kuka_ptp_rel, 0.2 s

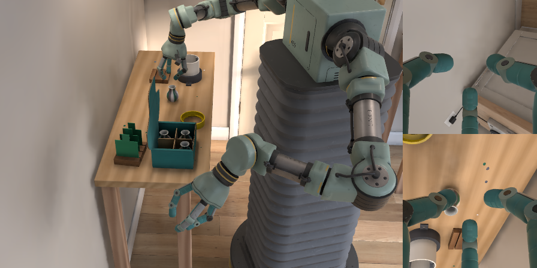R joints 43 59 -46 118 101 -122 119, 452 -353 185, 17 -12 -98, 84 -51 21, 34, tips 0 -25 146, 21 13 147, -22 12 147. L joints 31 64 -38 115 57 -78 72, 553 414 205, 68 9 -73, -73 -7 -68, 40, tips 0 28 146, 24 -14 146, -24 -14 146. Torso joints 484. Base. Camera 678 1187 1042, -18 -79 -59, -98 22 0

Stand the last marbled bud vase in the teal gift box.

R: PTP_REL {A1 0.62, A2 -0.47, A3 -0.56, A4 0.04, A5 0.35, A6 -0.78, A7 0.90}
R: GRIP(34.1)
L: PTP_REL {A1 -0.21, A2 0.17, A3 0.09, A4 -0.70, A5 0.00, A6 1.03, A7 -0.74}
L: GRIP(40.4)
SET_base({forward -0.1, left -0.4, turn_left -0.04})
